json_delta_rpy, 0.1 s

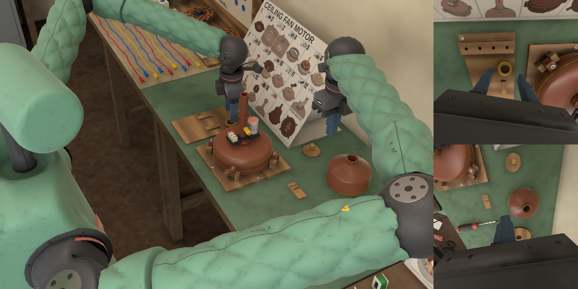R 757 -26 181, 0 0 -100, 100 4 0, 0. L 659 306 53, 0 0 -100, -27 -96 0, 53. Camera 59 -757 963, 35 68 -65, 89 -46 -1

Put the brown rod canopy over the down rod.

{"right": {"position": {"x": 4.4, "y": -1.5, "z": -0.4}, "grip": 0.36}, "left": {"position": {"x": -0.3, "y": 0.1, "z": 0.3}}}
